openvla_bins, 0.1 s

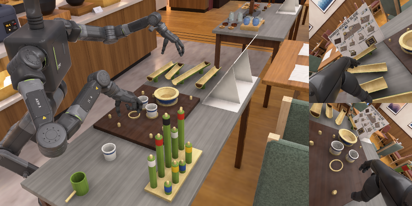R -117 40 1221, 6 84 54, 95 -22 23, 71, tips 15 4 124, 24 90 125, 6 90 125, -10 40 66, -22 39 59. L 104 -296 1604, 6 84 54, -93 -15 34, 96, tips 15 12 123, 21 -106 124, 4 -106 125, -13 -107 122, -28 -104 102. Base. Camera 801, -6 -84 -54

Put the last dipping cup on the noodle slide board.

123 141 114 129 133 131 190 128 128 128 128 128 128 128 128 128 128 128 128 128 128 128 128 128 128 128 128 128 255 128 128 128 128 128 128 128 128 128 128 128 128 128 128 128 128 128 128
